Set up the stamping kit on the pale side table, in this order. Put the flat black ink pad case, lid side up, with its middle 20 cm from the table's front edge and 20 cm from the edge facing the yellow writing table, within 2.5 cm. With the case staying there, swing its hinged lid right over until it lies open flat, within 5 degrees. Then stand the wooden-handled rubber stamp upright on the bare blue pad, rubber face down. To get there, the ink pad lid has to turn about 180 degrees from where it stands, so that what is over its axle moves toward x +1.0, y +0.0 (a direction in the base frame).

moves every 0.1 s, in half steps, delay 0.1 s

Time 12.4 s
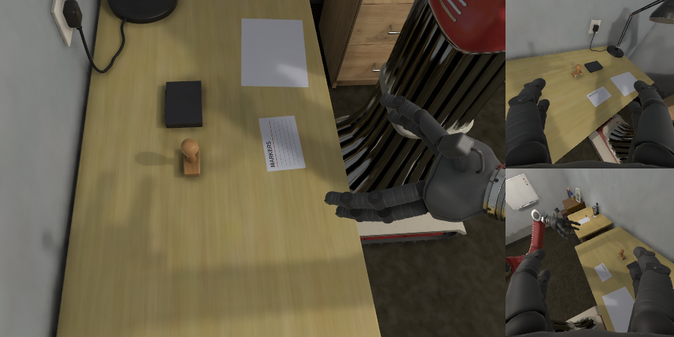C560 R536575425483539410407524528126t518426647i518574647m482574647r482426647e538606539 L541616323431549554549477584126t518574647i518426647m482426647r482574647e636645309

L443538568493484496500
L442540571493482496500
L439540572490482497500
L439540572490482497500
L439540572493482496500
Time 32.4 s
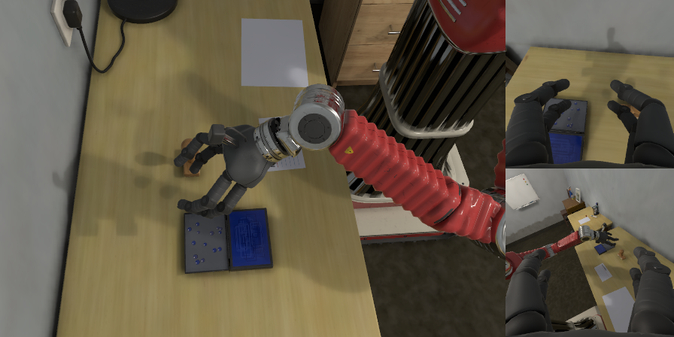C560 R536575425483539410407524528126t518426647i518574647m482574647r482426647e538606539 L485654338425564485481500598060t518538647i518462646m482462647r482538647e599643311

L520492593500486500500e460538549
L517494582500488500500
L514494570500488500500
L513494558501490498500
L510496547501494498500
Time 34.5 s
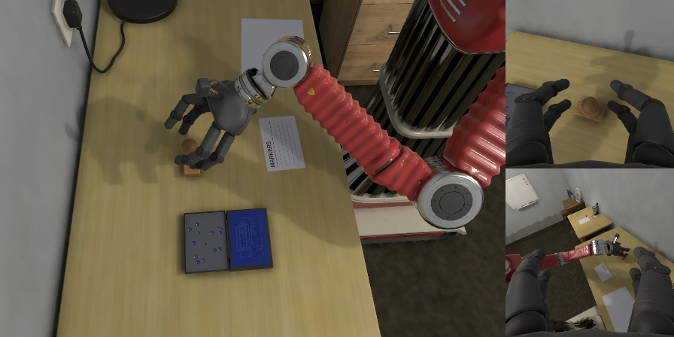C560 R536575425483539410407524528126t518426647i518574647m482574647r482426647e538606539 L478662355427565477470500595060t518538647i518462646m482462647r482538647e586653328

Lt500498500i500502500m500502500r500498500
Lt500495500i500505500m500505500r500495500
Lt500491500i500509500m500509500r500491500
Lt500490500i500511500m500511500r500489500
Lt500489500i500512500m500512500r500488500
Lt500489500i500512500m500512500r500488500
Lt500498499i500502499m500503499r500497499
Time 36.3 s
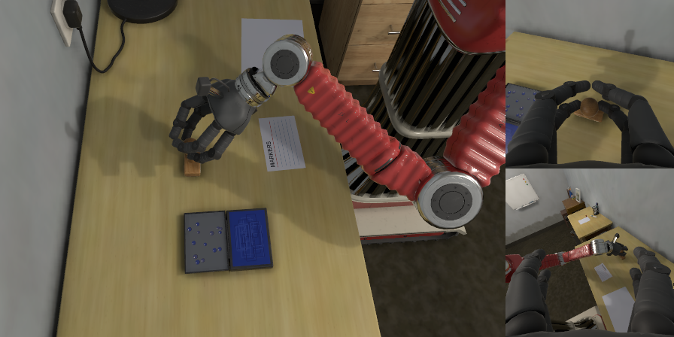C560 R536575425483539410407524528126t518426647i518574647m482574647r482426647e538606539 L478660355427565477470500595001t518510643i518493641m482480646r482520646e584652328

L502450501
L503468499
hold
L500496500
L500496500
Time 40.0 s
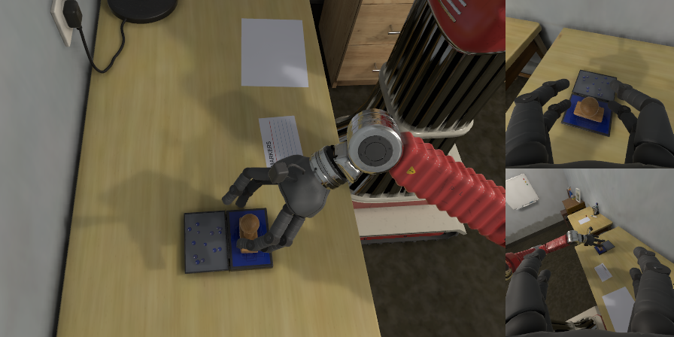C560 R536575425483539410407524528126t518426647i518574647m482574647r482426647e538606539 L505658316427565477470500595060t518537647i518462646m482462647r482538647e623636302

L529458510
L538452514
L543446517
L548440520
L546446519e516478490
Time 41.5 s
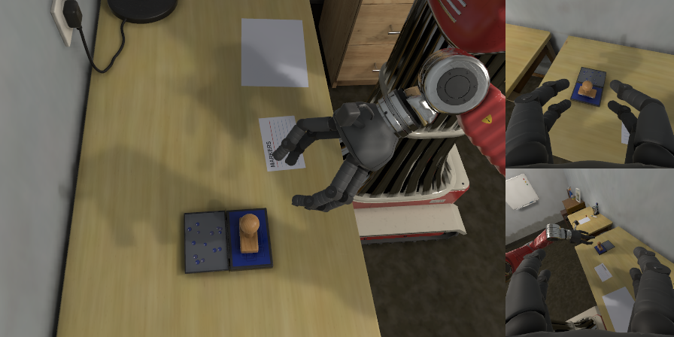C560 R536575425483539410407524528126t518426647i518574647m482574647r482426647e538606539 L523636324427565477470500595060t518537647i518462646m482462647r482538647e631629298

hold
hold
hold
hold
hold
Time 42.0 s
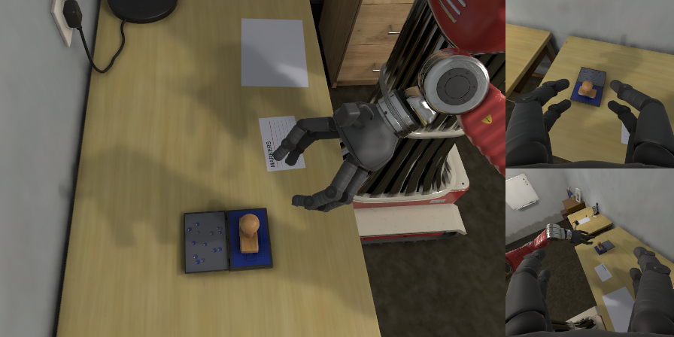C560 R536575425483539410407524528126t518426647i518574647m482574647r482426647e538606539 L523636324427565477470500595060t518537647i518462646m482462647r482538647e631629298

done
